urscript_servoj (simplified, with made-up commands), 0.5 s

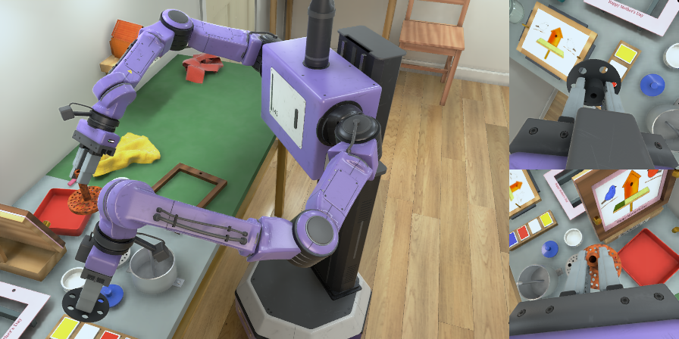R joints 112 15 73 75 75 59 21, 668 29 210, 57 30 -77, 47 -88 0, 17. L joints 74 43 129 73 21 105 142, 697 351 182, 49 8 -87, -34 -90 -28, 29. Torso joints 672. Base. Camera 621 914 877, -31 -71 -63, -92 40 1
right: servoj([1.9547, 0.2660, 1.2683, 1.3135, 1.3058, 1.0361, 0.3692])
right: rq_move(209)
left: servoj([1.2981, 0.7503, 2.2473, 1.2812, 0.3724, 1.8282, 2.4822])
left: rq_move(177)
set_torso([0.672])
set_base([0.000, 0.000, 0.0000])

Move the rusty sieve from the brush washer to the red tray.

right: servoj([1.8608, 0.3752, 1.1960, 1.2080, 1.2443, 0.9512, 0.4170])
right: rq_move(255)
left: servoj([1.2977, 0.7514, 2.2477, 1.2825, 0.3726, 1.8284, 2.4825])
left: rq_move(255)
set_base([0.000, 0.000, 0.0001])
